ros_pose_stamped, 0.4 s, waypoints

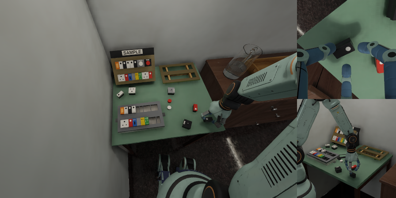R 318 -87 57, 0 0 -100, 75 66 0, 43, tips 0 -29 147, 26 15 147, -26 15 147. Base. Camera 42 219 666, 49 7 -87, 13 -99 0
pose: {position: {x: 0.3185, y: -0.0873, z: 0.0566}, orientation: {x: -0.410, y: -0.912, z: 0.000, w: 0.003}}
gripper: {position: 0.0432}
thumb: {thumb_x: 0.0000, thumb_y: -0.0291, thumb_z: 0.1465}
index: {index_x: 0.0262, index_y: 0.0151, index_z: 0.1469}
middle: {middle_x: -0.0256, middle_y: 0.0148, middle_z: 0.1465}
base: {forward: 0.0000, left: 0.0000, turn_left: 0.000}

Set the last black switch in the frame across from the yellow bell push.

pose: {position: {x: 0.3178, y: -0.0869, z: 0.0363}, orientation: {x: -0.414, y: -0.910, z: -0.001, w: 0.003}}
gripper: {position: 0.0279}
thumb: {thumb_x: 0.0000, thumb_y: -0.0205, thumb_z: 0.1466}
index: {index_x: 0.0180, index_y: 0.0103, index_z: 0.1470}
middle: {middle_x: -0.0191, middle_y: 0.0104, middle_z: 0.1466}
base: {forward: 0.0000, left: -0.0001, turn_left: 0.000}
